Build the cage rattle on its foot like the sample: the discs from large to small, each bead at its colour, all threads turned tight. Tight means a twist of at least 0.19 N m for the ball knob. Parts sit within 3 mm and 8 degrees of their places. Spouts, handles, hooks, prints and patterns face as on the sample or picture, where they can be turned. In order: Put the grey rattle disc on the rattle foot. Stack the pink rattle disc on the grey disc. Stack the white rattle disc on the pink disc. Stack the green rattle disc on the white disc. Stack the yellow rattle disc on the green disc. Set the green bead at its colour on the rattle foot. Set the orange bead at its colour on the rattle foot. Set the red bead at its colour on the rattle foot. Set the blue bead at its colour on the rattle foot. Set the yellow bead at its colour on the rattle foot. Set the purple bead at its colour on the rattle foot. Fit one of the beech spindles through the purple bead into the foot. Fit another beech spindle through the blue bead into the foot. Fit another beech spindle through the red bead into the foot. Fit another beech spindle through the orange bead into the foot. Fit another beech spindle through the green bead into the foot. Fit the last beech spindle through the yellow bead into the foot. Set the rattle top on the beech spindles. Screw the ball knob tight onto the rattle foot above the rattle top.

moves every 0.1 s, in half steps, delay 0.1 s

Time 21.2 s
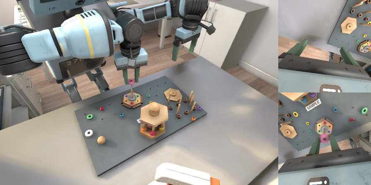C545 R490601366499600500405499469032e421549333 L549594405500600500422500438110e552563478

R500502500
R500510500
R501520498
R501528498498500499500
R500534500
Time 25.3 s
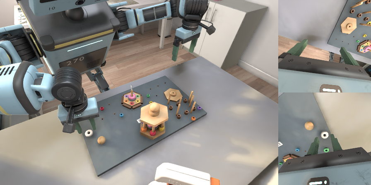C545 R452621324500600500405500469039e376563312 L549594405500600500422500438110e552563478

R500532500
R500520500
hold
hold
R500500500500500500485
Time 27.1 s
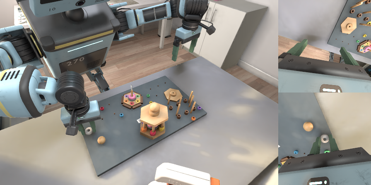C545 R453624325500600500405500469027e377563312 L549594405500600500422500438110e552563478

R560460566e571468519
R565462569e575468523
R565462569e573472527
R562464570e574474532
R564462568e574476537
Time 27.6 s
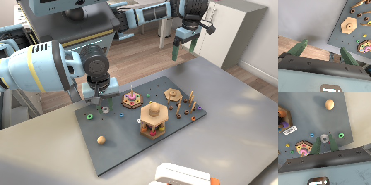C545 R468613342499600500405499469027e396555317 L549594405500600500422500438110e552563478

R565462569e573478541
R564464568e570478546
R560466566e566482549
R550476552e553486543
R533488537
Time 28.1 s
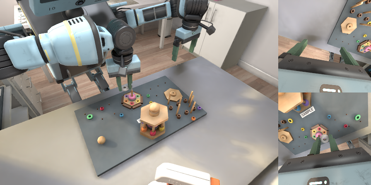C545 R486603361499600500405499469027e416549329 L549594405500600500422500438110e552563478

R517496518
hold
R500500500
hold
R500502500
R500510500
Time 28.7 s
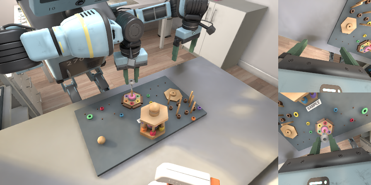C545 R490601366500600500405500469027e421548334 L549594405500600500422500438110e552563478

R500520500
R500524500
R500528500
R500538500
R500548500
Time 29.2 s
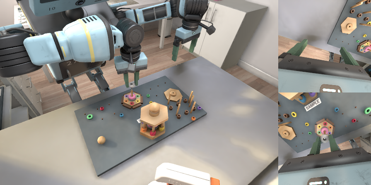C545 R490605366500600500405500469027e421551333 L549594405500600500422500438110e552563478

R500552500
R498548499
R500538500
R500528500
R500514500
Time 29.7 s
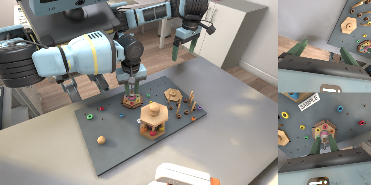C545 R490619366500600500405500469027e422557331 L549594405500600500422500438110e552563478

R500504500
hold
hold
R500500500500500500510
R500500500500500500507
hold
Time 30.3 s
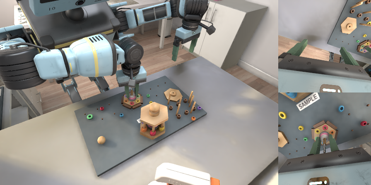C545 R490621366500600500405500469034e422558331 L549594405500600500422500438110e552563478

hold
R500488500
R500466500
R500448500e495468508
R500440500
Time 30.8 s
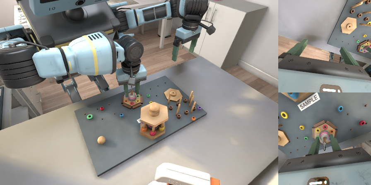C545 R490619366500600500405500469034e422556331 L549594405500600500422500438110e552563478

R497436498
R488434493
R467456482
R440492467
R422524456
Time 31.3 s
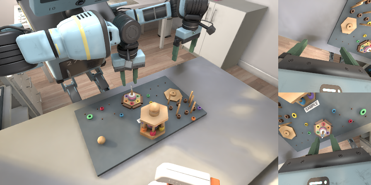C545 R487601364500600500405500469034e417548331 L549594405500600500422500438110e552563478

R417538452e416512450
R417542455502500501500
R417542455
R415544454
R417542455e409522472
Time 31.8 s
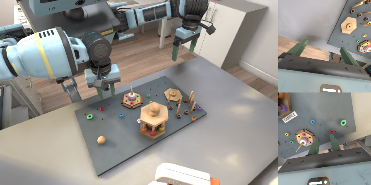C545 R465611352500600501405500469034e395553318 L549594405500600500422500438110e552563478

R427540462
R449536473
R472528485
R490512494
hold
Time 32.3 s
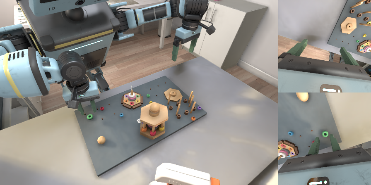C545 R449620343500600501405500469034e377559312 L549594405500600500422500438110e552563478

hold
R501518498
R501534498
R500534500
R500526500
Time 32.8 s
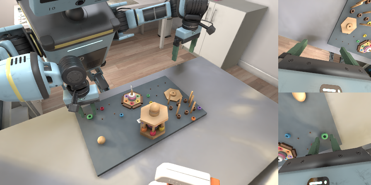C545 R448625342500600501405500469034e378561312 L549594405500600500422500438110e552563478

R500516500
hold
hold
R499498502500500500485
hold
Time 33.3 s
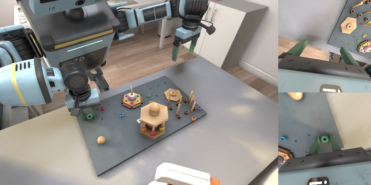C545 R448628342500600500405500469034e378563312 L549594405500600500422500438110e552563478

R500500500
hold
hold
R500500500500500500495
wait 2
R505478503
R516454508
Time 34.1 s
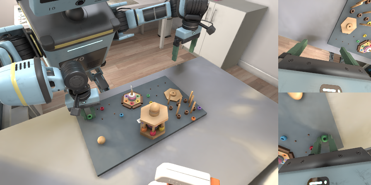C545 R448628342500600500405500469023e378563312 L549594405500600500422500438110e552563478

R543446522e545464514
R567452537e576464522
R581454544e585466527
R585456546
R585454546
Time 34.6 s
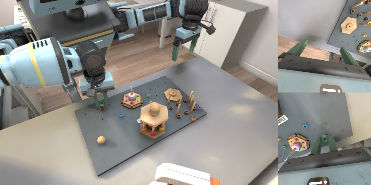C545 R464614351499600500405499469023e392555316 L549594405500600500422500438110e552563478

R582454546
R583454548
R581458544
R565470536e557484545
R545484526e540488534
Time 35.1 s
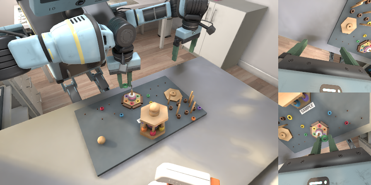C545 R486602364499600501405499469023e415550329 L549594405500600500422500438110e552563478

R525494513
hold
hold
hold
R500510500
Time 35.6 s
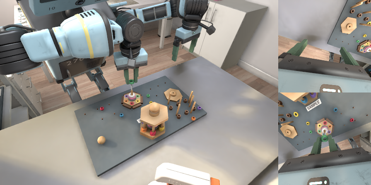C545 R490601366499600501405500469023e421548333 L549594405500600500422500438110e552563478

R500522500
R500534500
R500540500
R500548500
R500554500498500499500
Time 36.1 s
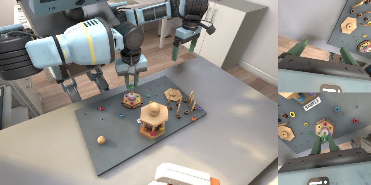C545 R490609366499600501405500469023e421552332 L549594405500600500422500438110e552563478

R500548500
R498534499
R500516500
R501506498
hold
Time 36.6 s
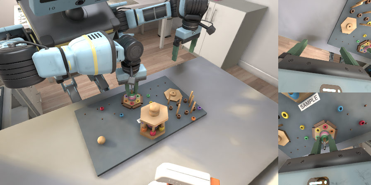C545 R490618366500600500405500469023e422557331 L549594405500600500422500438110e552563478

hold
R500500500500500500510 L490504478500514500500
R500496500500500500507 L480510457500528500460
R498476499 L473514445500534500460
R500454500e495470508 L472514443498536499460
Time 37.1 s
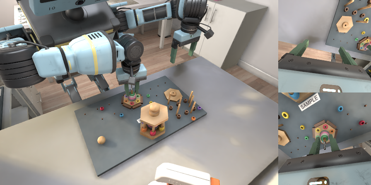C545 R490617366500600500405500469030e422557331 L546595399500600500414500449095e552563474

R500438500 L472514443498536499460
R497432501 L474514444500536500460e493492446
R491430492 L474514444500536500472
R479432480 L472514443499538502500
R454454460 L472514443499536502500
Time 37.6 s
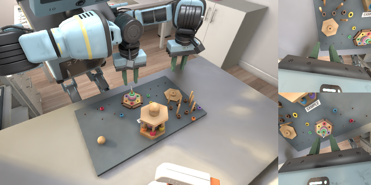C545 R489600365500600500405500469030e420549333 L539599383500600500402500481031e551562459

R431476440 L472516443498536499500
R418490427e412496452 L472514443498536499500
R416496426 L472514443500536500500
R418498427 L474514444500536500500
R417500425 L474516444500536500500
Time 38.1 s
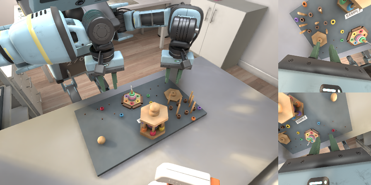C545 R469595347500600500405500469030e400547322 L531603367500600500401500517031e548563443

R416498426e410514474 L474518444498536499500
R416498426e407510482 L475522446498536499500
R418498427 L480536457500534500500
R421498430 L485548467499530502500
R436498444 L492554483497518501500e497520486
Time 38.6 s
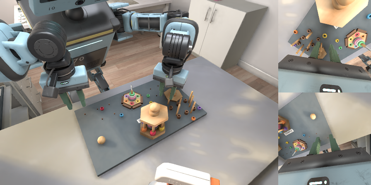C545 R447594327500600500405500469030e374551315 L525611353500600500412500548031e542566429

R453498459502500501500 L497552493498506499500
R475498480 L500530500
L500510500500500500500
L500500500
hold
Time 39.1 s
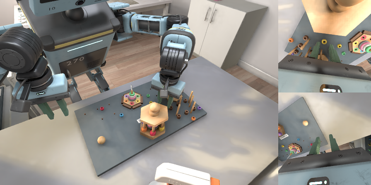C545 R438594319500600501405500469030e363555314 L524619352500600499415500553031e541571427

R501500498 L500502500
L500520500
L501538498
L501540498
L498530499
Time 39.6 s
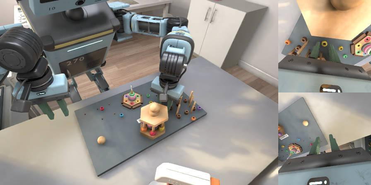C545 R438594319500600501405500469030e363555314 L524625351500600500415500553031e542573427

L498516499
hold
L500500500
L500500500500500500484
hold
hold
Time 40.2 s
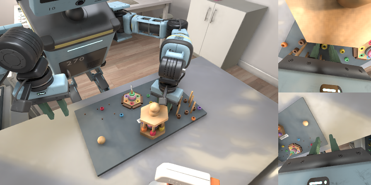C545 R438594319500600501405500469030e363555314 L524628351500600499415500553027e542575427

hold
hold
L500500500500500500494
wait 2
L491478504
L478454510
L459434517e498464503
L442426525e494454501
